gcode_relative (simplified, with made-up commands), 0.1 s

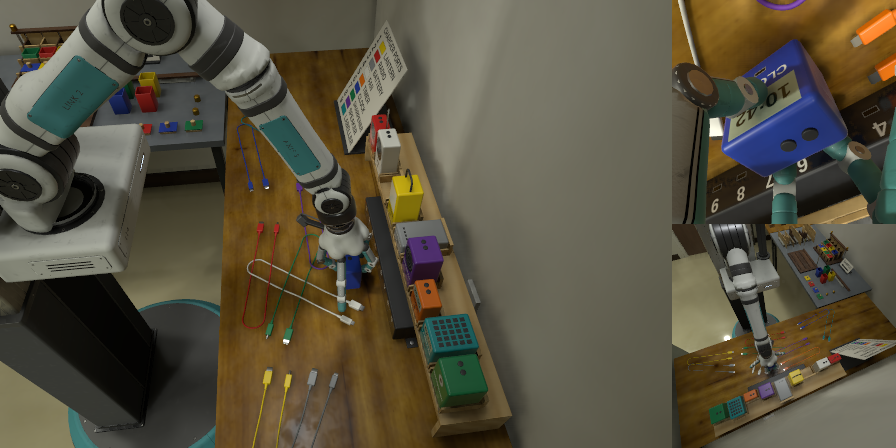R 581 -20 61, 18 1 -98, 98 2 18, 48, tips 0 -31 146, 108 -35 134, 19 26 146, -18 26 147, -110 -36 131. Base. Camera 471 -574 906, 8 62 -78, 99 -12 1

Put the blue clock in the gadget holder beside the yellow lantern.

G91 G1 X-0.2 Y-0.4 Z1.0 A0.0 B0.0 C0.0 S31.7
M100 (index) -2.2 1.1 2.3
M100 (little) 1.9 0.7 1.8
